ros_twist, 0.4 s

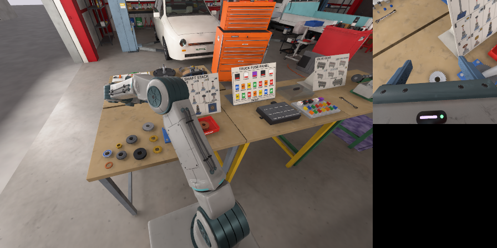R 755 151 244, 62 -45 -65, -59 -81 1, 97. Camera 1 123 723, 68 -24 -69, -33 -95 0

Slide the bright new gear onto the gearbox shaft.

twist: {linear: {x: 0.000, y: 0.001, z: -0.235}, angular: {x: 0.00, y: 0.00, z: 0.00}}
gripper: {position: 0.097}
